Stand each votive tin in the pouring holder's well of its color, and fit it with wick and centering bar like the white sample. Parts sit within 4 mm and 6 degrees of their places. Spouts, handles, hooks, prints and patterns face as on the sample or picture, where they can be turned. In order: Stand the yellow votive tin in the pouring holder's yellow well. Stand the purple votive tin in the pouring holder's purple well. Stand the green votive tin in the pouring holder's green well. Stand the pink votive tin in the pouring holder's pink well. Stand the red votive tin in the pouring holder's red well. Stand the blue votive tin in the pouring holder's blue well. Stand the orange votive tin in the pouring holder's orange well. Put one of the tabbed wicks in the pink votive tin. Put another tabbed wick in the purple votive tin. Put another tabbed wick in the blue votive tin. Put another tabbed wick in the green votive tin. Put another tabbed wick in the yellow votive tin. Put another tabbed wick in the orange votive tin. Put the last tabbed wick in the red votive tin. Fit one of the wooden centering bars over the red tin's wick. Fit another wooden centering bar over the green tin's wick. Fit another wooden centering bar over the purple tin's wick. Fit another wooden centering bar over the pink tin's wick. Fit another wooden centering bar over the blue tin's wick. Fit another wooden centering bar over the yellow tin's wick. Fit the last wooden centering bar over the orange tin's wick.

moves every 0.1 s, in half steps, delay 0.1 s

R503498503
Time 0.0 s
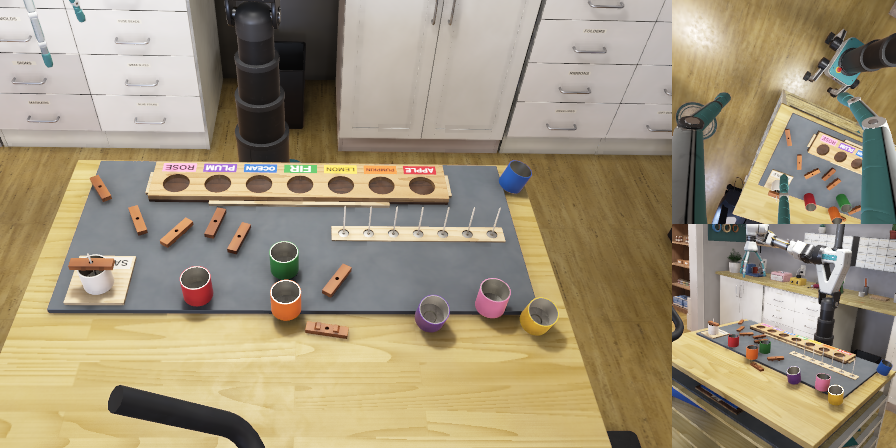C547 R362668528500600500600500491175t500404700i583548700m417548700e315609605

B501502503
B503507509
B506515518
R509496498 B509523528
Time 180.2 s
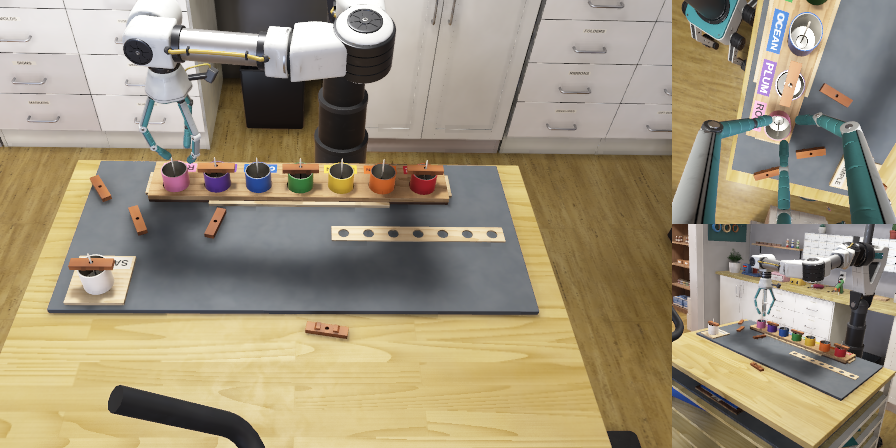C547 R428712495501600501474501403040t500473700i523513700m477513700e518637480

R398518497500546502500
R398518497500548502500
R400518497498548501500
R400518497498546501500
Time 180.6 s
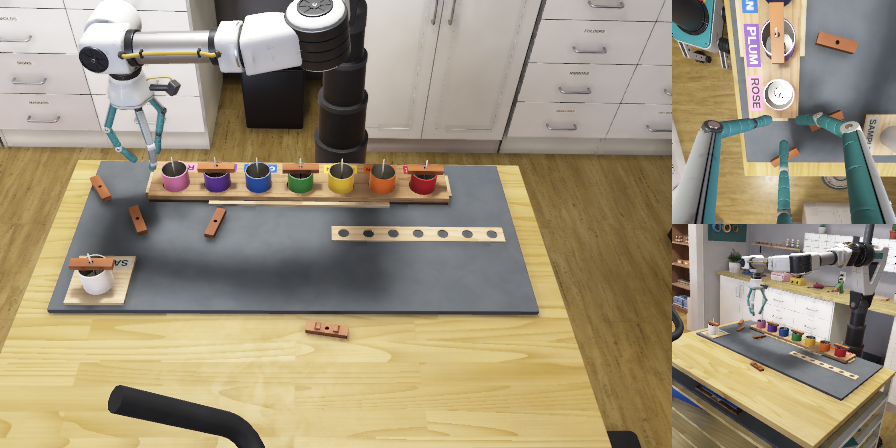C547 R410715494501600501448501414040t500473700i523513700m477513700e499632479

R400520497500546502500
R402522496500546502500
R408526496500544502500
R422530497500538502500
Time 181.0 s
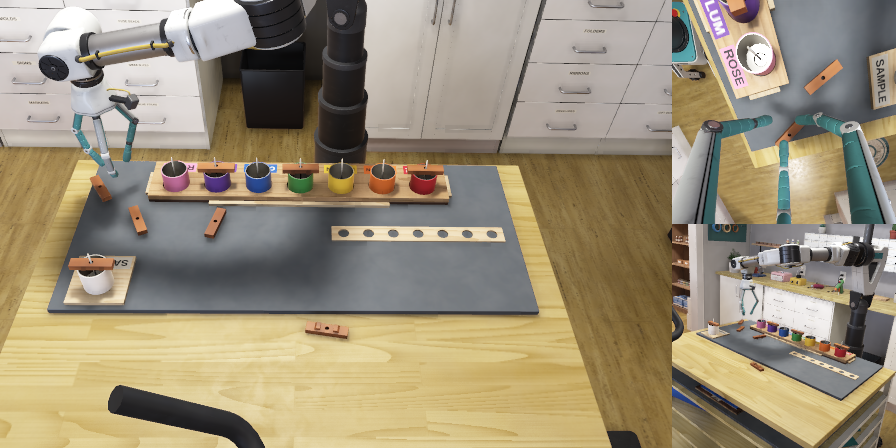C547 R393720493501600500427501432041t500473700i523513700m477513700e481624483

R445534498500526502500
R467528500500516502500
R487518501
hold
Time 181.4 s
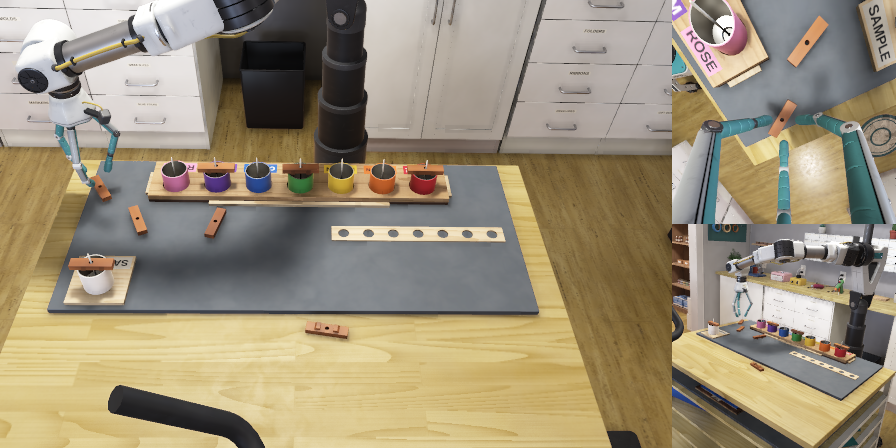C547 R383725492501600500417501444041t500473700i523513700m477513700e467621488

hold
hold
hold
R503506503
R505516503500498502500
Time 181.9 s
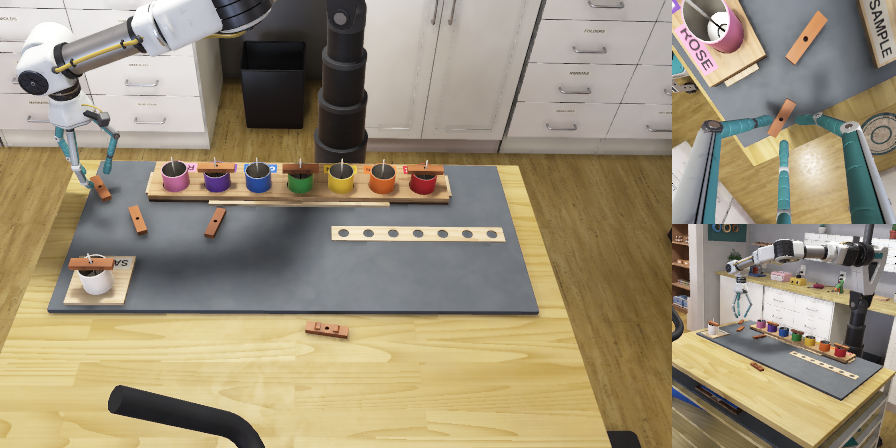C547 R382726492500600500417500444041t500473700i523513700m477513700e466621488

R505528503
R505534503
R503534503
R503532503t500502500i498499500m502499500
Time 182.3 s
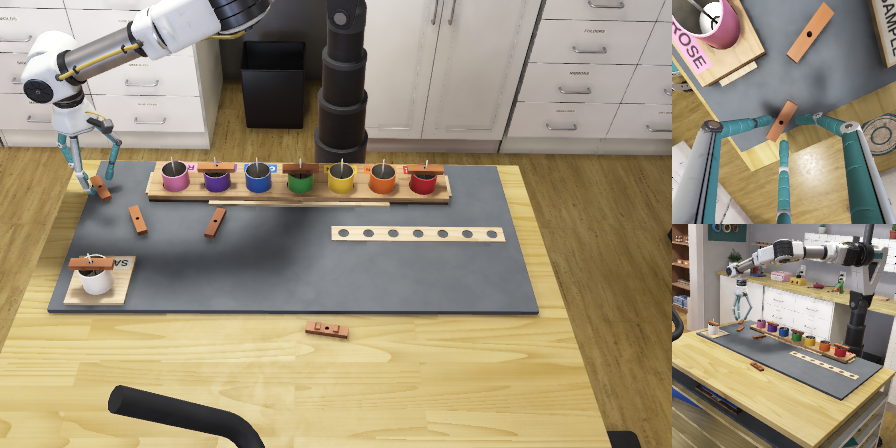C547 R383731492500600500417500444041t500473700i523513700m477513700e465621488

R503520503t500507500i493496500m507496500
Rt500512500i489494500m511494500
Rt500503499i496498499m504498499
Rt500505498i494496497m506496497
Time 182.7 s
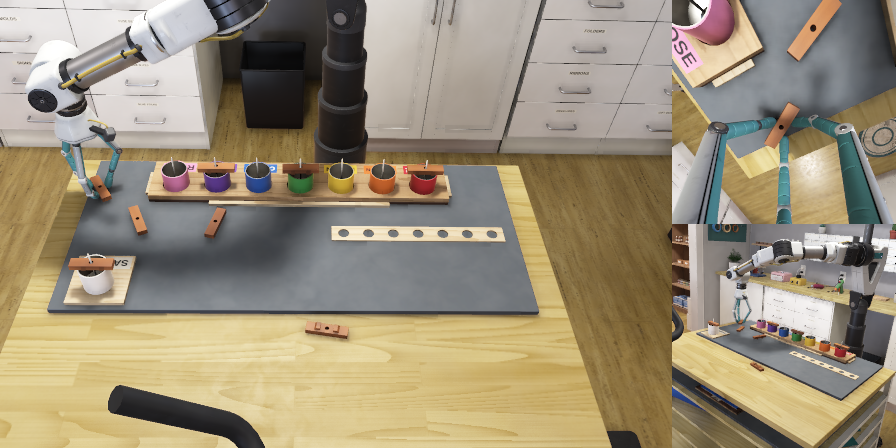C547 R382735493500600500417500444025t500480700i516510700m484510700e464622489

hold
Rt500507499i493495498m506496498
R503494503
R503490503
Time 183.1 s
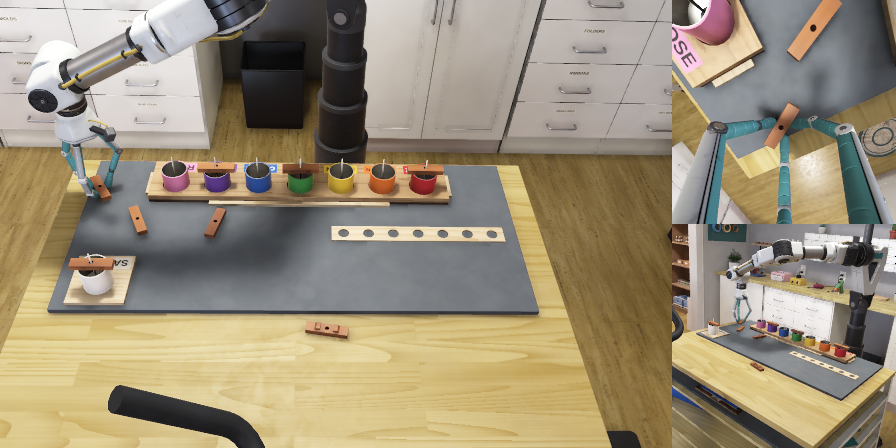C547 R383735492500600500417500444022t500480699i514509699m486509698e464622489

R503476503m505496499
R504456501
R506428501500498500500
R512406503500496500500
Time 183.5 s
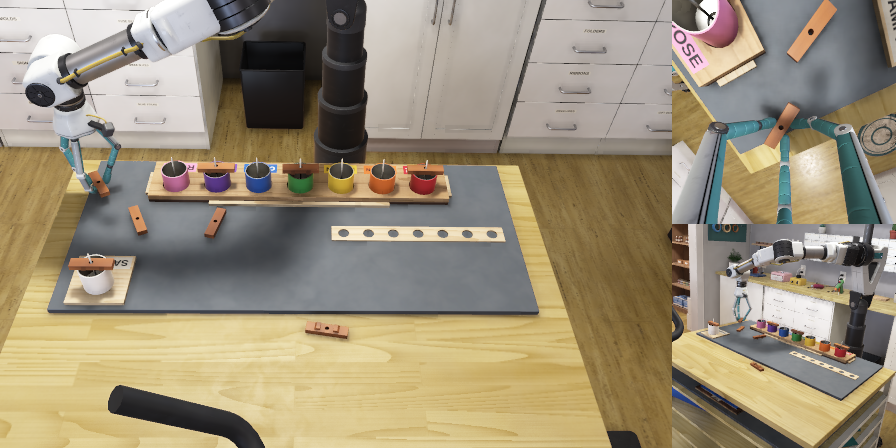C547 R383731492500600500417500444021t500480699i513509699m487509699e465622489

R526392504500486500500
R540388504500474500500
R557408504500464500500
R565436506500458498500
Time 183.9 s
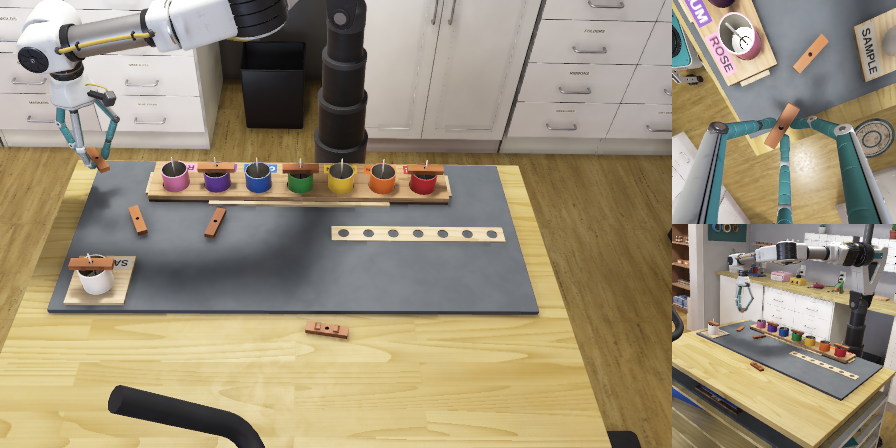C547 R387713493499600500423499436021t500480699i513509699m487509699e474622485

R571464505499454498500
R570482507499454498500
R570490507500452500500
R570492507500452500500
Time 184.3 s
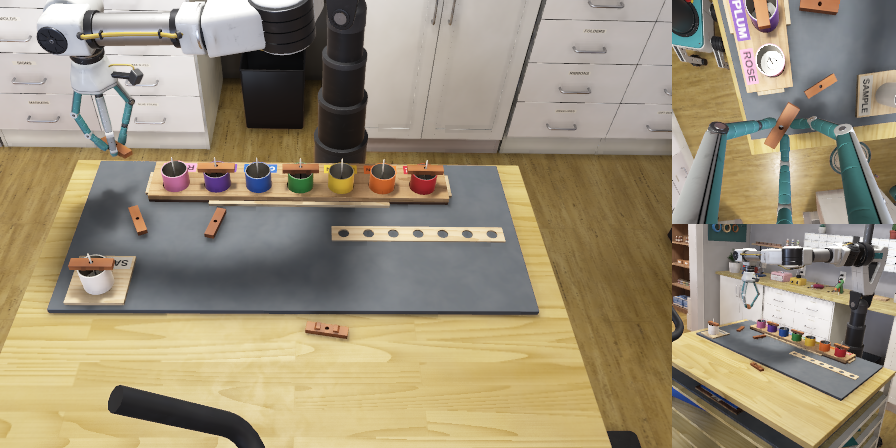C547 R398707494500600499443499418021t500480699i513509699m487509699e486626481

R571492505500452498500
R571492505500454498500
R571494505500454498500
R570496507500454500500
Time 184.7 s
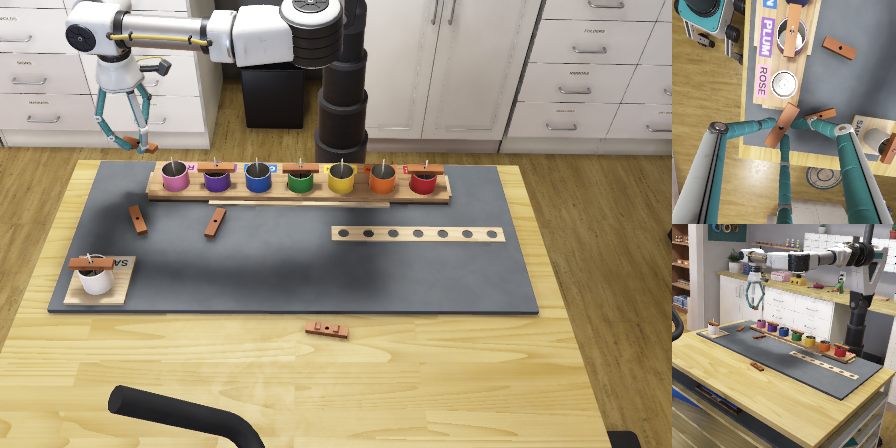C547 R410706494500600500469499405021t500480699i513509699m487509699e497630480

R566500506500456500500
R560506507500458500500
R548516506500466498500
R534524504500476498500
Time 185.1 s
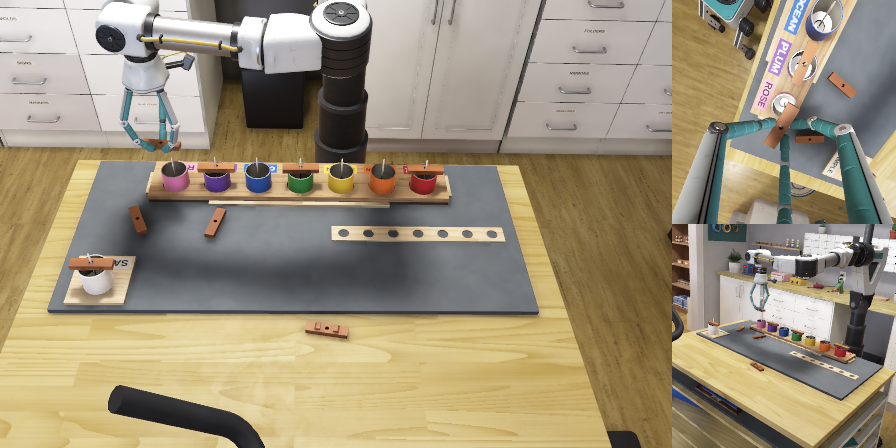C547 R421707495499600499494499400021t500480699i513509699m487509699e508634479

R520520503
hold
hold
hold
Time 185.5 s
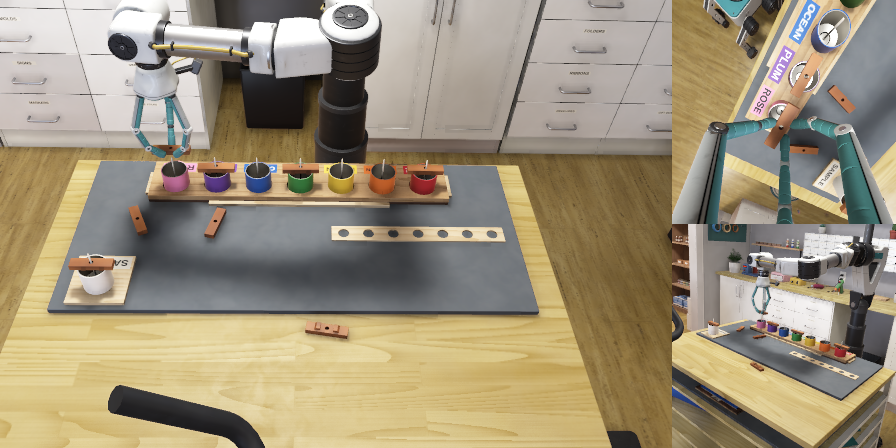C547 R424710495500600500502500400021t500480699i513509699m487509699e512636480

hold
R500502502
R497512503500498500500
R497522503
R497526503
R500530502
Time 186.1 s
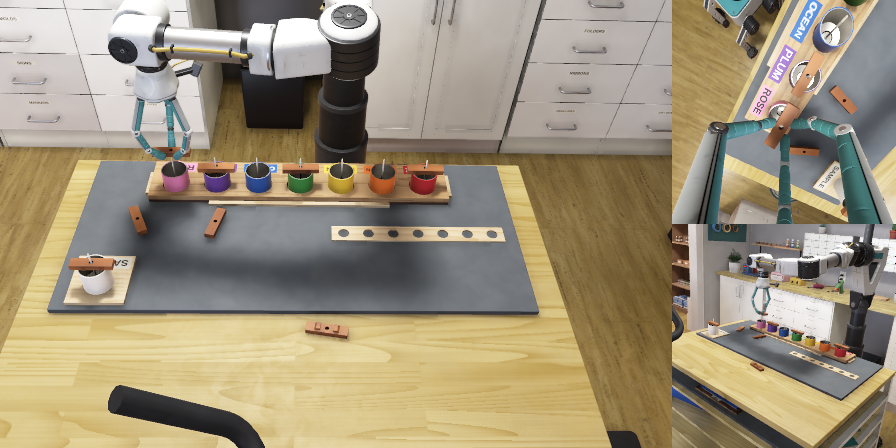C547 R424712495500600500503500400021t500480699i513509699m487509699e512635480

R500534502
R501534502
R501530502
R501522502
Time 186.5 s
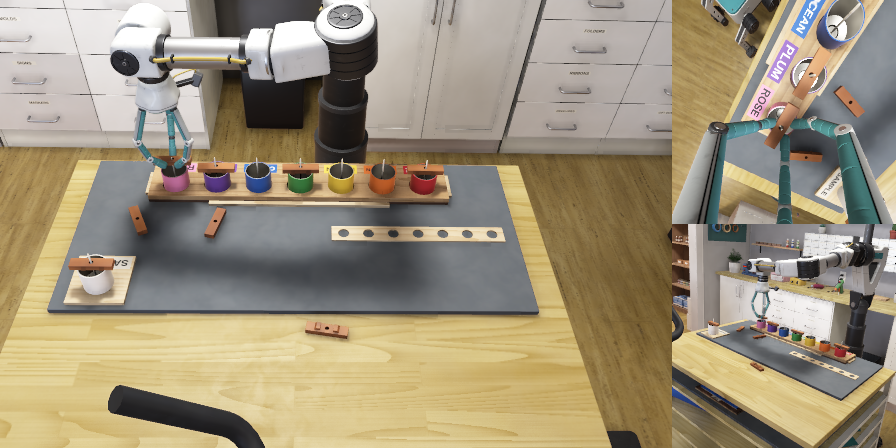C547 R424718495501600500503500400021t500480699i513509699m487509699e511635480

R500514502
hold
hold
Rt500504499i497497499m503498499
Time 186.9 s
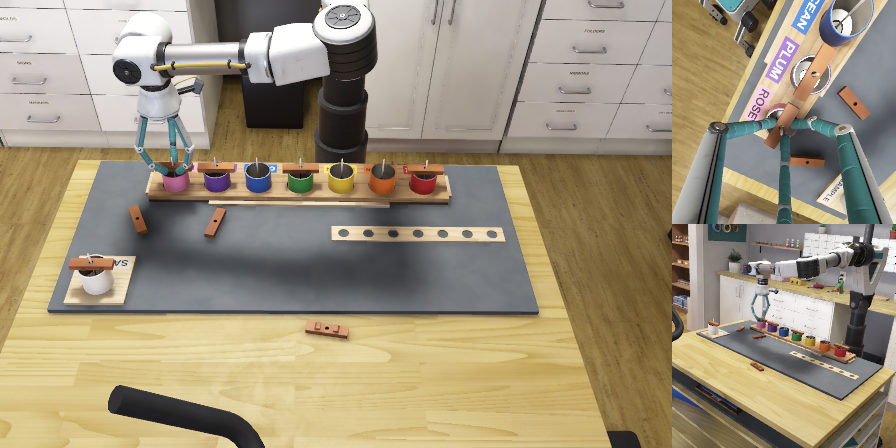C547 R424722495500600500503500400021t500480699i513509699m487509699e511635480

Rt500501500i499500500m501500500
Rt500499500i501500500m499500500
R501498502t500498500i502500500m498500500
Rt500498500i502501500m498501500
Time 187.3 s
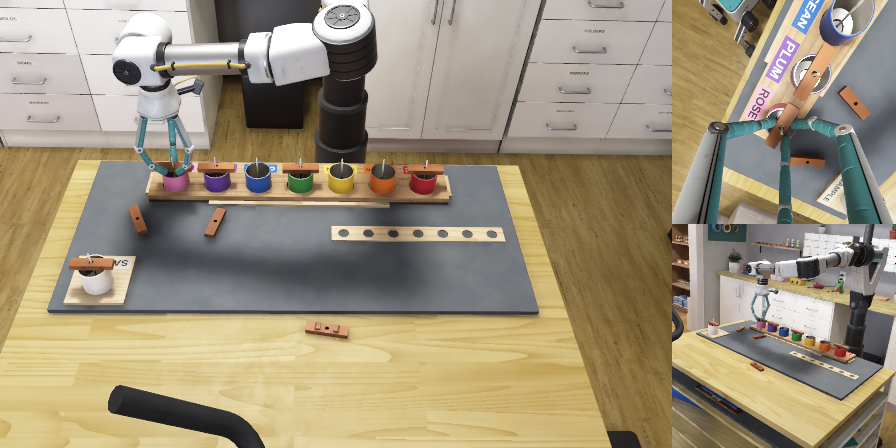C547 R424722495500600500503500400023t500479700i514510699m487510699e511635480

Rt500498500i502501500m497501500
Rt500495500i506503500m494503500
Rt500497500i506502500m494502500
hold
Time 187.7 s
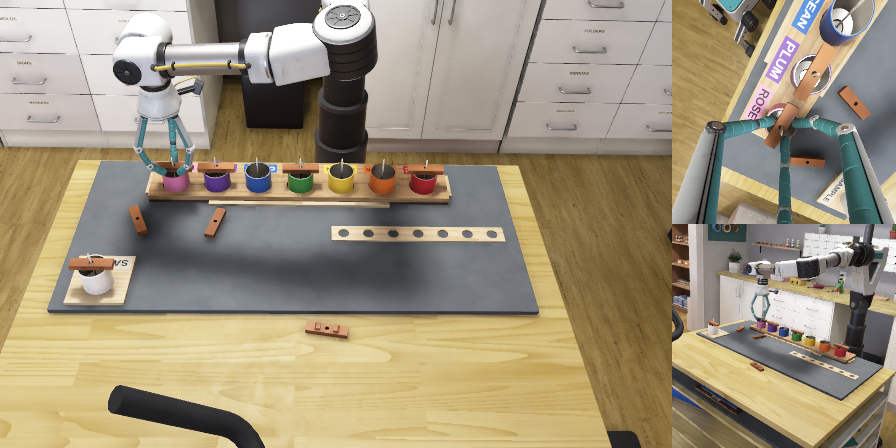C547 R424722495500600500503500400031t500476700i517511699m483512699e511636480

Rm498500500
Ri501500500m499500500
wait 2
R501490502
R501472502m499500500
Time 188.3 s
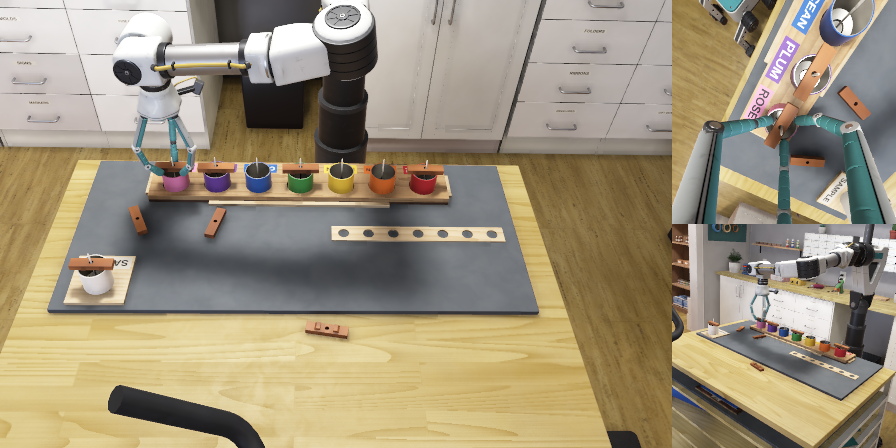C547 R424722495500600500503500400038t500474700i522513699m478513699e511636480

R500454502
R498440500500504502500
R495440495500510500500
R489454485500522500500
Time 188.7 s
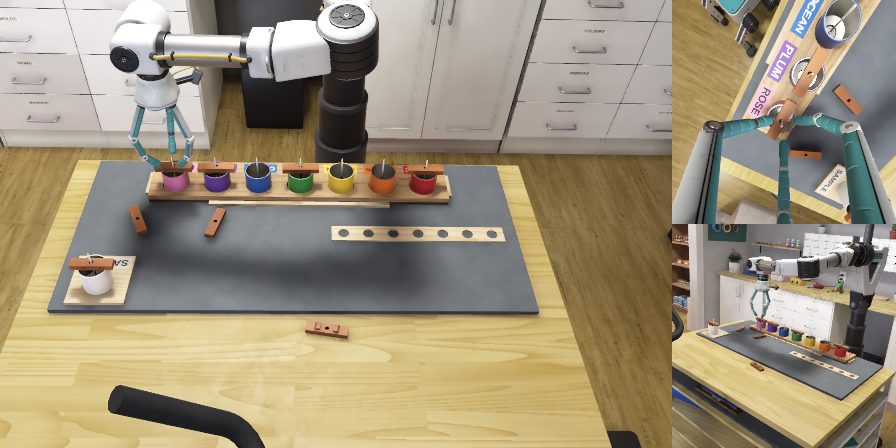C547 R424715495500600500501500400038t500474700i522513699m477513699e511635480

R483474477500532500500t500498499i502501500m499501500
R479492470500542500500
R479504468500546500500t500499500
R478512466500546500500
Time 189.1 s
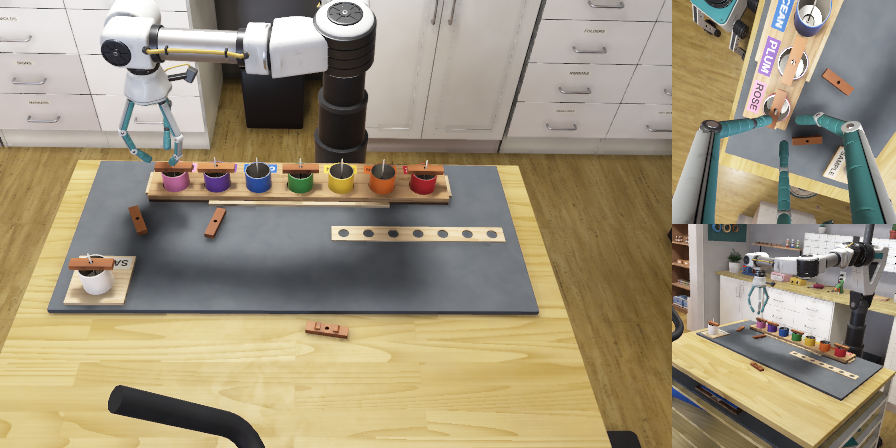C547 R421710490500600500482500402041t500472699i524514699m477514699e510634479

R478516466500546500500
R478516466500546500500
R478516466500548502500
R478516466498548501500
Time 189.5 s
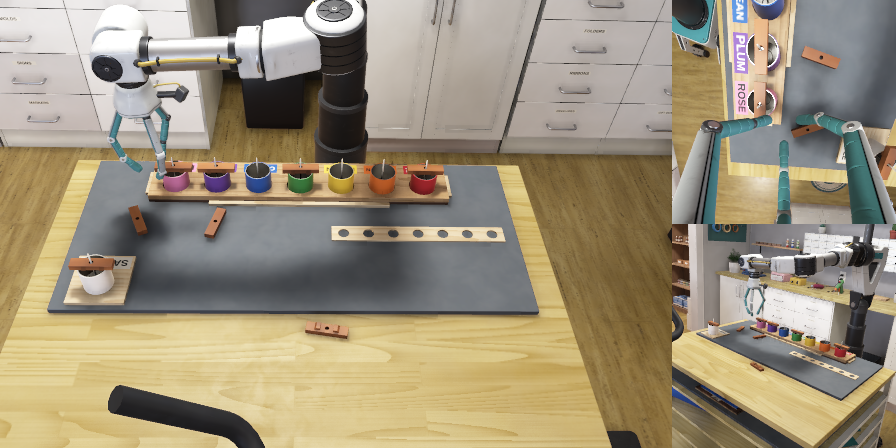C547 R417713484500600501456501410042t500473699i524514699m477514699e506633479

R478516466498546500500
R476514465500546500500
R478516466500546500500
R478518466500548502500
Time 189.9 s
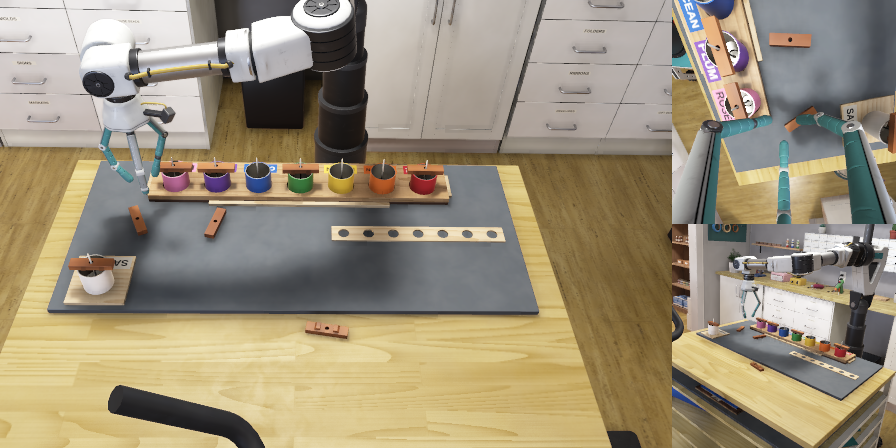C547 R413717478500600501433501426042t500473699i524514699m477514699e502631479

R480520466500546502500
R479524468500544502500
R482528473498538501500
R488532483498526500500
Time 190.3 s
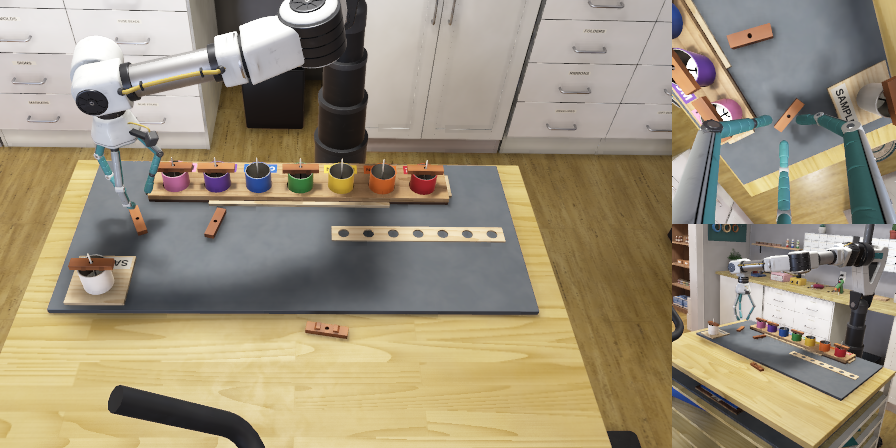C547 R409721472500600501415500447042t500473699i524514699m477514699e497630479

R494528490498516500500
R499518498500508500500
R500506500
hold
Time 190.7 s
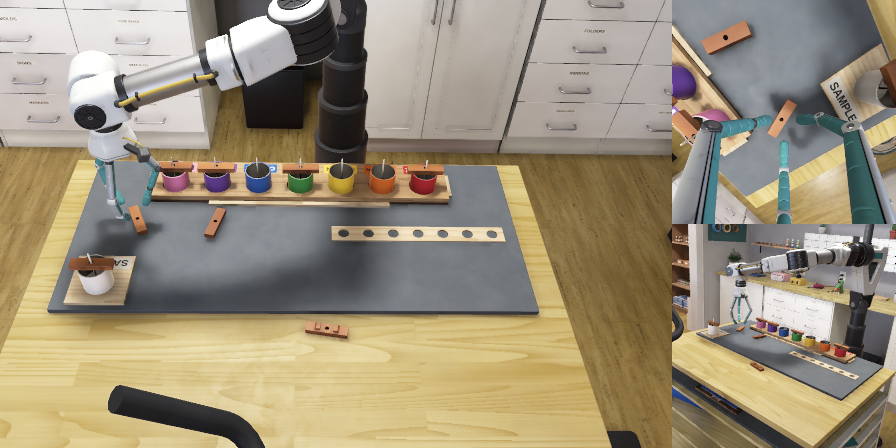C547 R407726469500600501410501455042t500473699i524514699m477514699e494629480

hold
hold
R501506504
R501518504
R501530504
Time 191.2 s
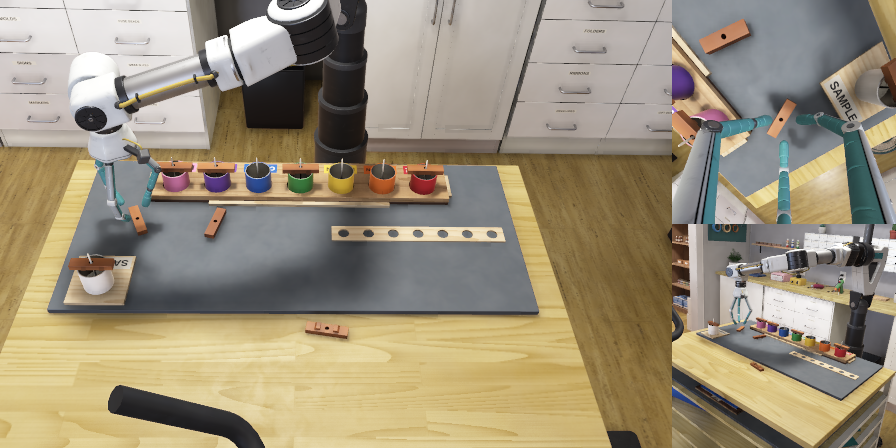C547 R407726469500600501410500456042t500473699i524514699m477514699e493629480

R501536504500500502500
R503536503
R503532503t500502500i499499500m501499500
R503520503t500507500i494497500m506497500
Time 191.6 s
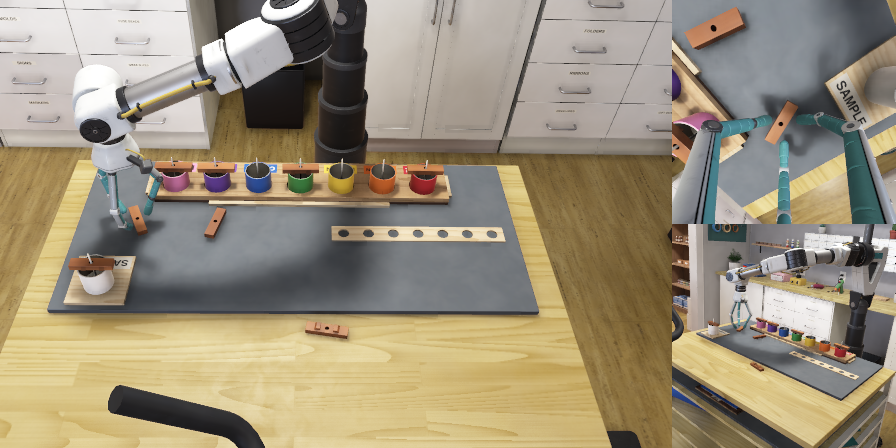C547 R407733470500600500410500456041t500473699i524514699m477514699e492629480

Rt500512500i490494500m510494500
Rt500510500i490494500m509495500
Rt500503499i496498499m503498499
Rt500504498i496497498m504497498
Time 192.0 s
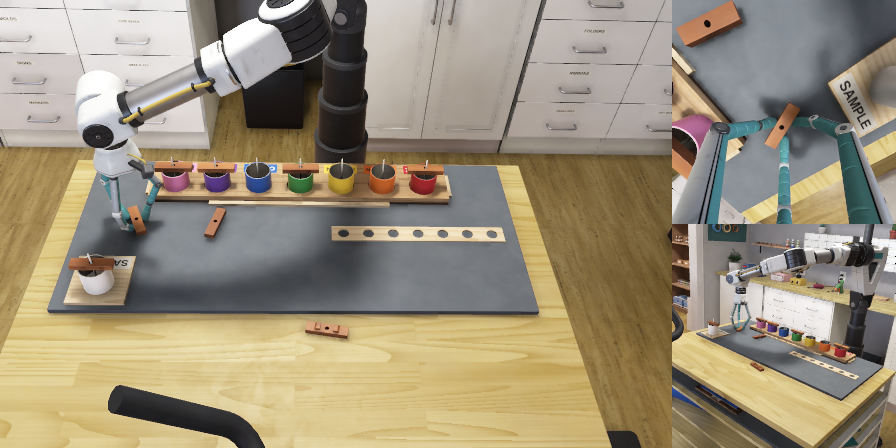C547 R407735470499600500410500456025t500481700i516510700m484510700e491629480

Rt500508497i493495497m508495497
Rt500508498
R503492503
R503476503
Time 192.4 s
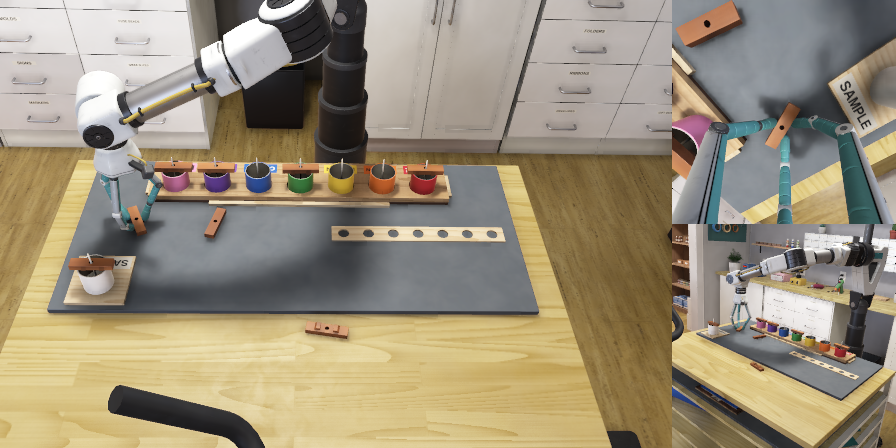C547 R407735470499600500410500456023t500482699i515510699m486510699e491629480

R503456505
R507430506500498500500
R514410510500494500500
R533400517500484500500
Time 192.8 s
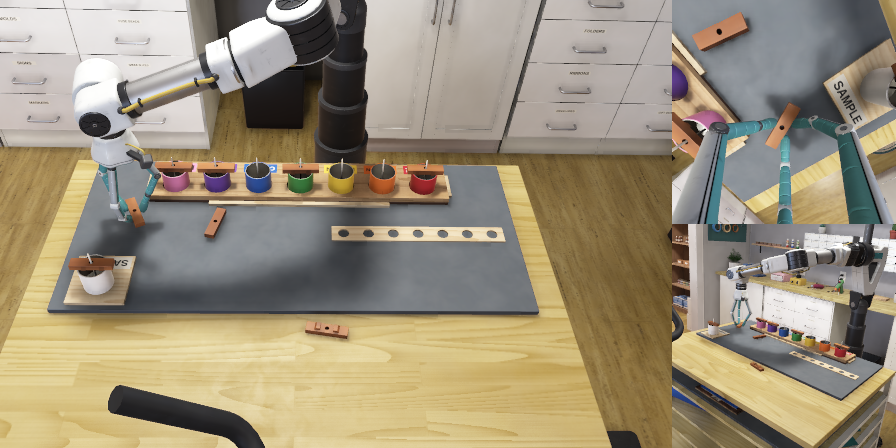C547 R407727470499600500411499455023t500482699i515510699m486511699e493629480

R554400524499472498500
R573420531499462498500
R582444535500458498500
R587468538500456500500
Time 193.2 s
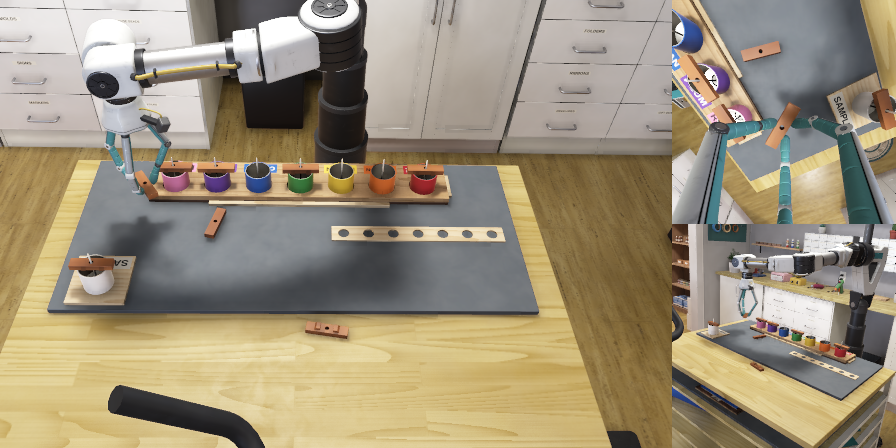C547 R416712474499600500419499441023t500482699i515510699m486511699e505631479

R587480538500454500500
R589486539500452498500
R587488540500452498500
R587490540500454498500
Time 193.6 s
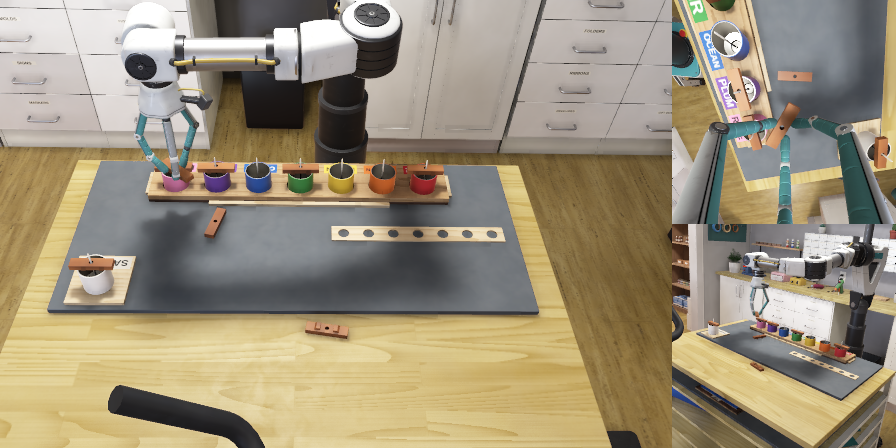C547 R432709480499600499439499421023t500482699i515510699m486511699e520635480

R585490540500454500500
R587490538502454499500
R587490538502454499500
R587492540502454499500
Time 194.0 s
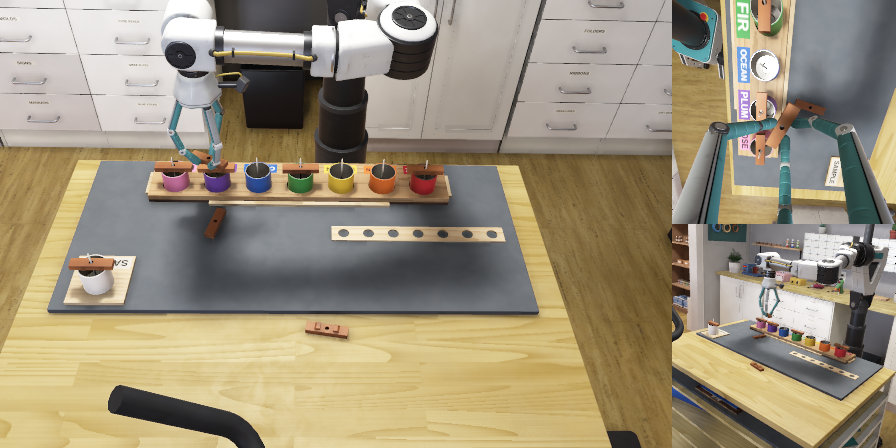C547 R446707486499600499463499407023t500482699i515510699m486511699e535637484

R585492540500454498500
R581498539500456500500
R574504535500458500500
R559514527500468498500
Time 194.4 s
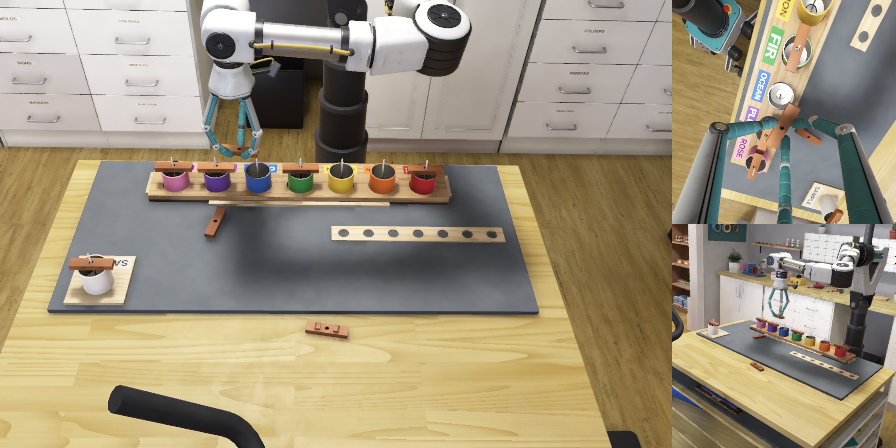C547 R461707493499600499489499401023t500482699i515510699m486511699e549639490

R540522520500478498500
R520520511500488498500
hold
hold
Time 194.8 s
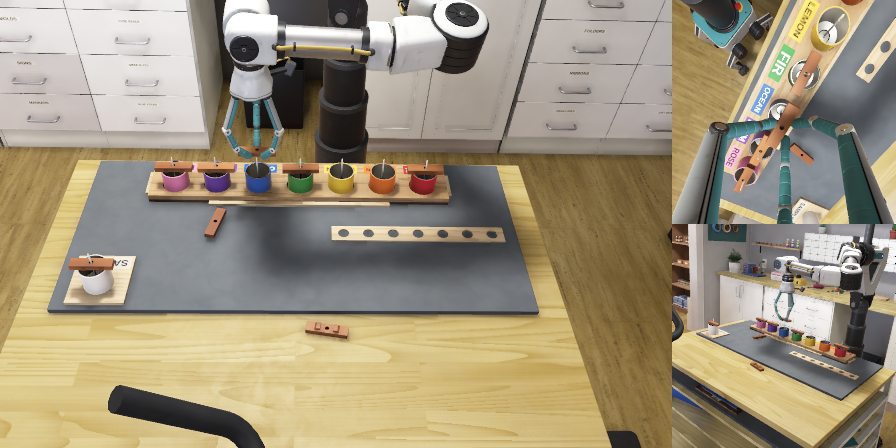C547 R468710496500600499502499400023t500482699i515510699m486511699e557641494

hold
R499498504
hold
R499502504
R499510506
R496520507
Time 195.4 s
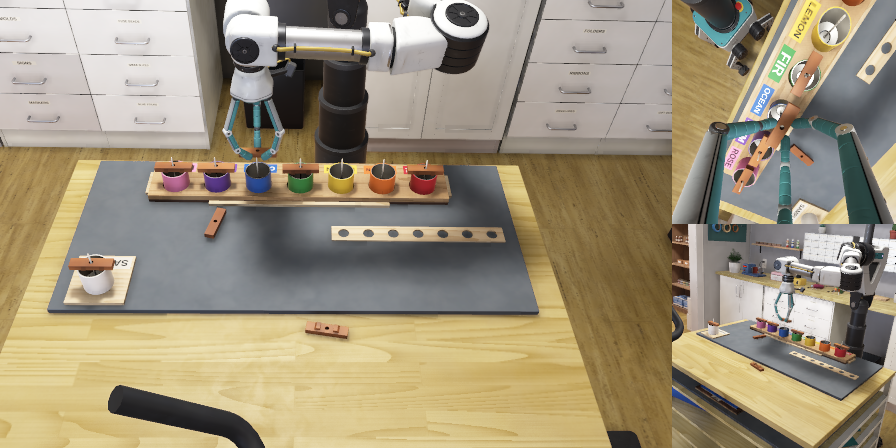C547 R468711496500600500502500400023t500482699i515510699m486511699e557641494

R497526505500502500500
R497528503
R499532504
R499532504500500500500
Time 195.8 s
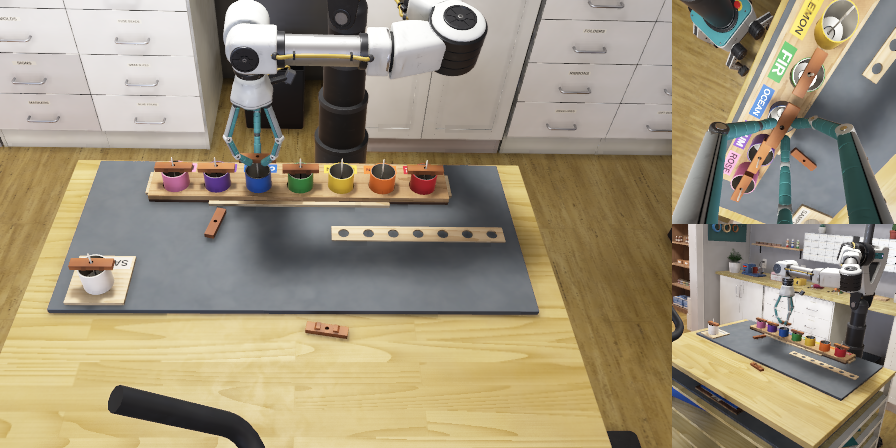C547 R468716496500600500501500400023t500482699i515510699m486511699e557642495

R499530504
R499522504
R499512504
R500504502
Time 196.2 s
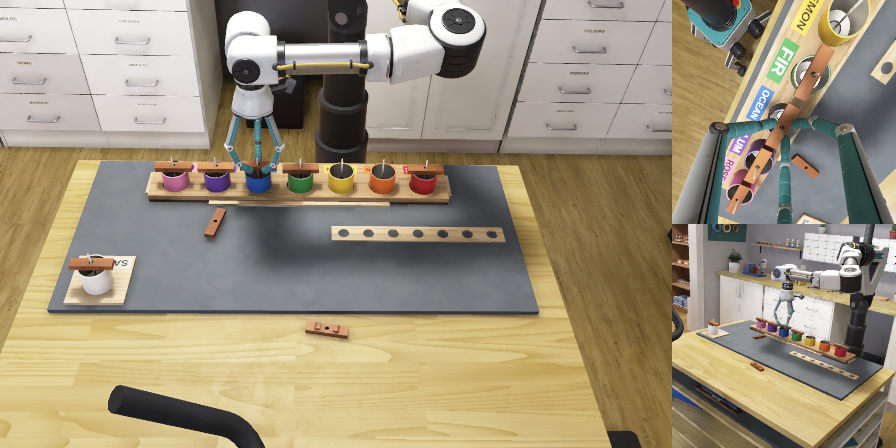C547 R468721496500600500501500400023t500482699i515510699m486511699e557643495

R498500501
Rt500504499i496497499m503497499
Rt500501500i499499500m501499500
Rt500499500i501500500m499500500
R499498504t500499500i502501500m499501500
Rt500498500i502501500m498501500
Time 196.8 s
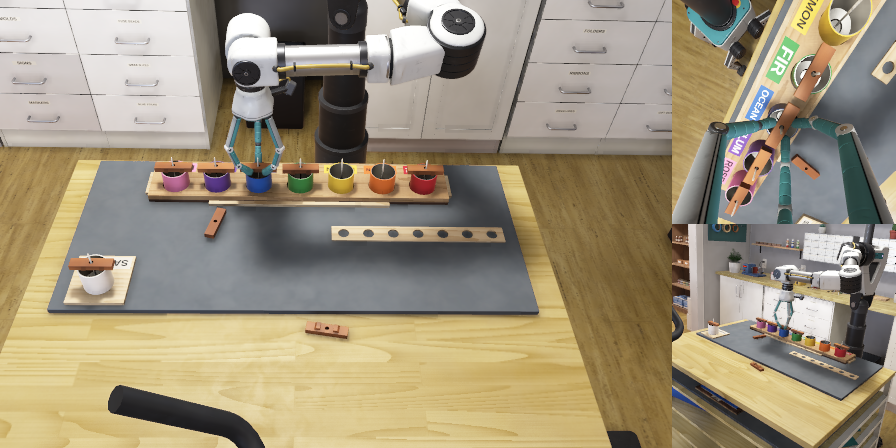C547 R468721496500600500501500400025t500480700i516511699m485511699e557644495

Rt500498500i503501500m497501500
Rt500495500i505502500m495502500
Rm495501500
Ri503501500
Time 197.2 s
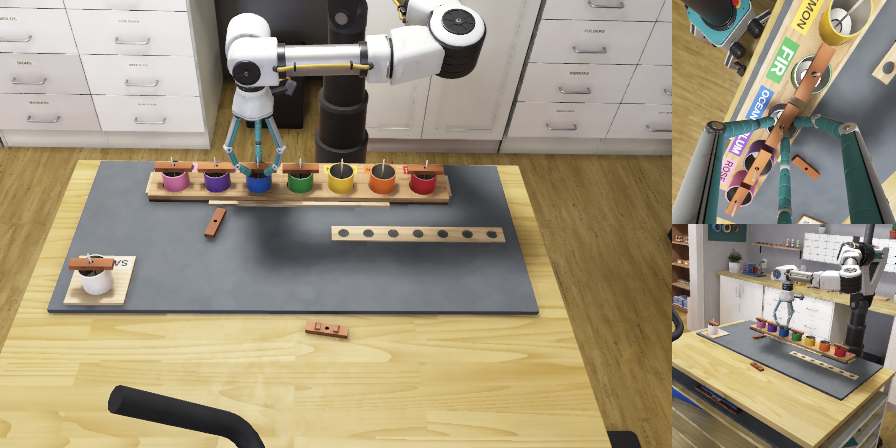C547 R468721496500600500501500400034t500476700i520513699m481513699e557644495

Rm498500500
hold
Rm499500500
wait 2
R498490501
R498472501
R498452501500498500500
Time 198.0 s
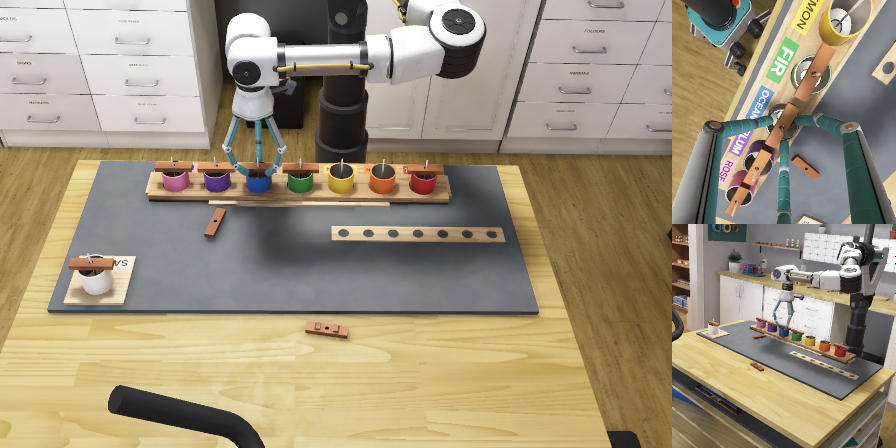C547 R468721496500600500501500400038t500474700i522513699m478513699e557643495

R496440499500494500500
R493442494500486500500
R487458484500474500500
R481478477500464500500t500498500i502500500m499501500
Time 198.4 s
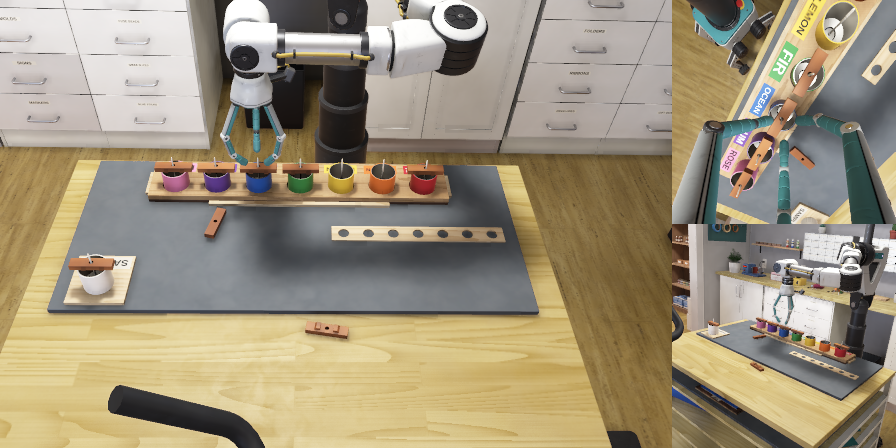C547 R468713496500600500505500400038t500474700i522513699m478513699e557641494

R476494471500456500500
R474504471500454500500
R475510469500452500500m499500500
R475514469500452500500
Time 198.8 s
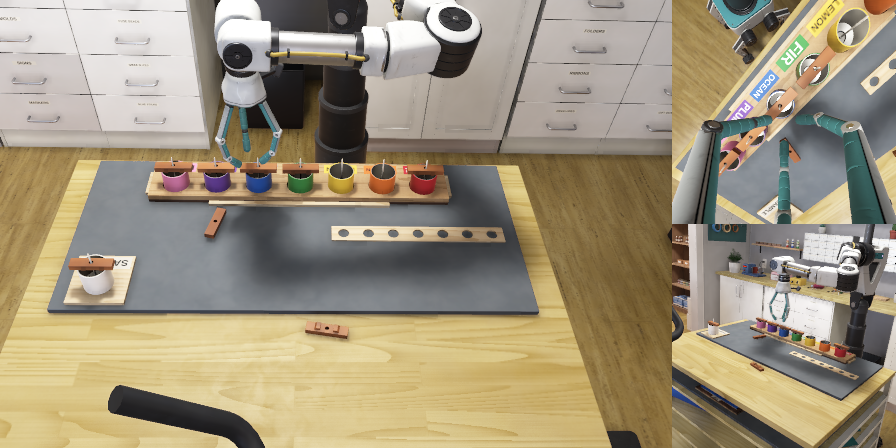C547 R464711491500600500528500404041t500473700i524513699m477514699e554642493

R475514469498452500500
R475514469498452500500
R475514469500452500500
R477514469500452500500
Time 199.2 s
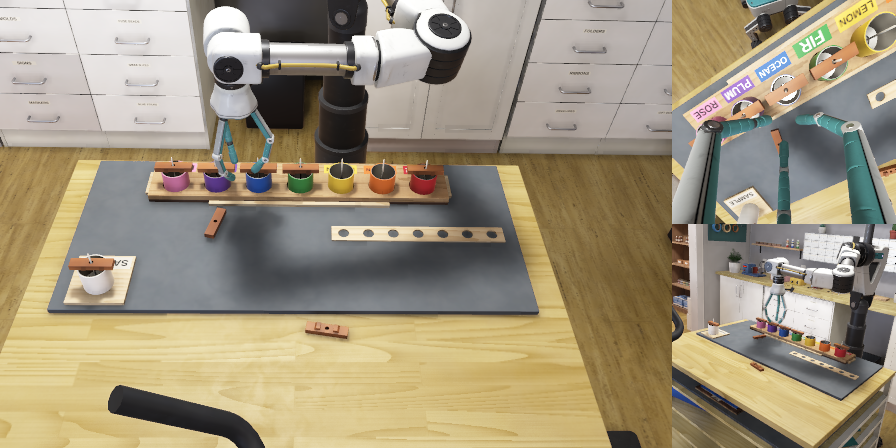C547 R460713485500600500554500416042t500473700i524513699m476514699e549644491

R477514469500452500500
R477514469498452500500
R475512469498452500500
R475514469500452500500
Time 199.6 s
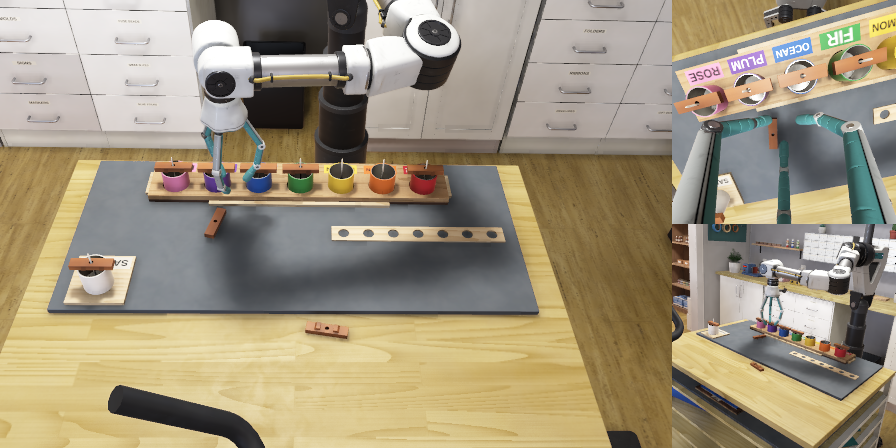C547 R456716479500600500576500435042t500473700i524513699m476514699e545646490

R475514469500452500500
R475518469500452502500
R476522471498456500500
R482528475498462500500
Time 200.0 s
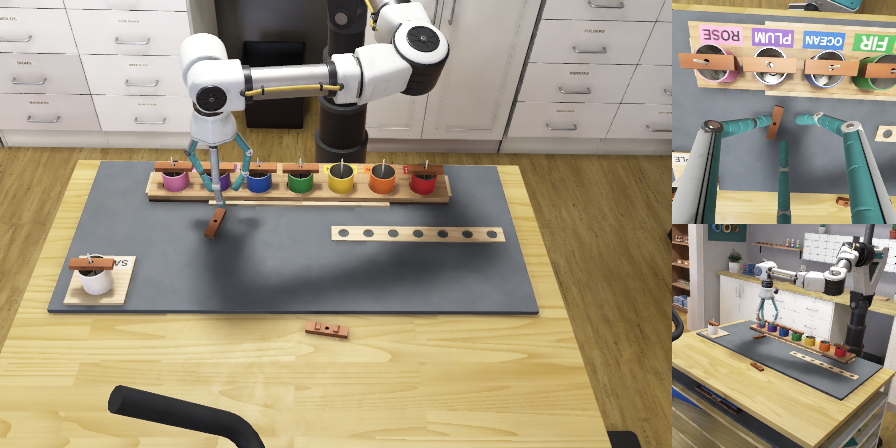C547 R452719473500600501591500459042t500473700i524513699m476514699e540649488

R486532482498472500500
R490530491500482500500
R495518497
hold
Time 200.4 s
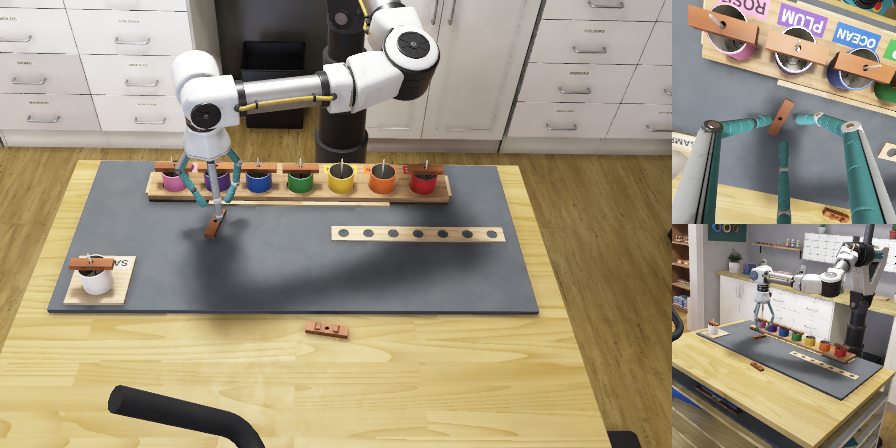C547 R450725469500600500597500477042t500473700i524513699m476514699e537651488

R500500502
hold
hold
R499502504
R499514504498500501500
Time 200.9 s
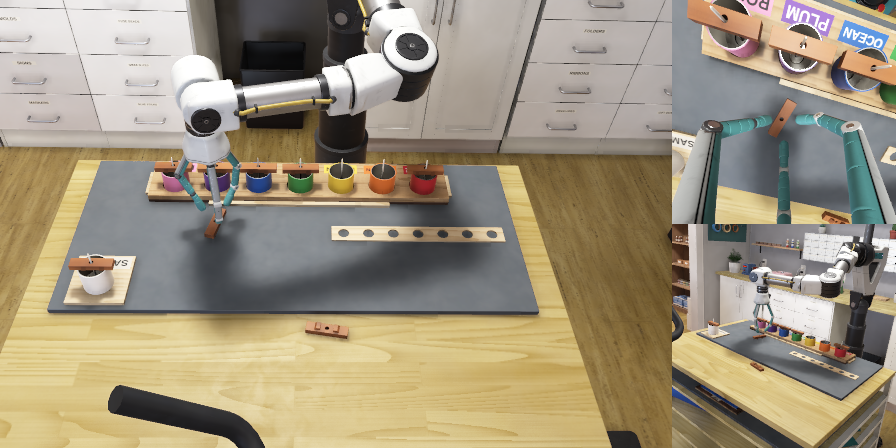C547 R449726469500600501598500478042t500473700i524513699m476514699e537651488

R501526504
R500534502
R500536502
R500534502
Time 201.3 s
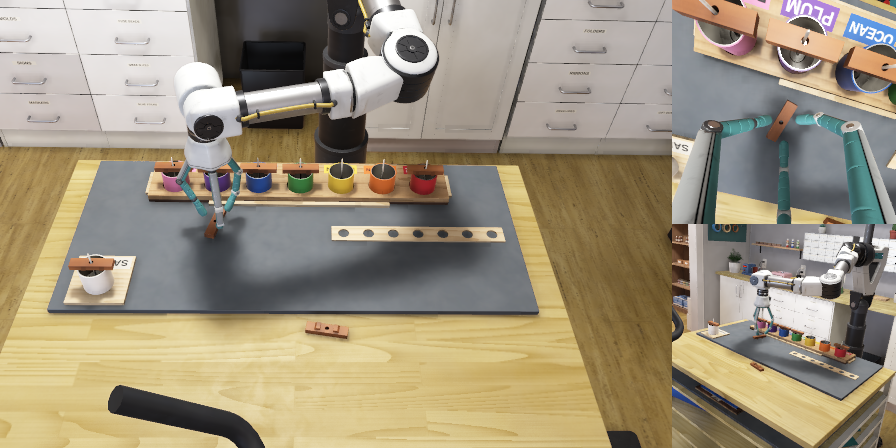C547 R449730469500600500598500478042t500473700i524513699m476514699e537652489

R499528504t500505500i496498500m504498500
Rt500511500i491495500m509495500
Rt500512500i490494500m510494500
R500500502t500503499i496498499m503498499
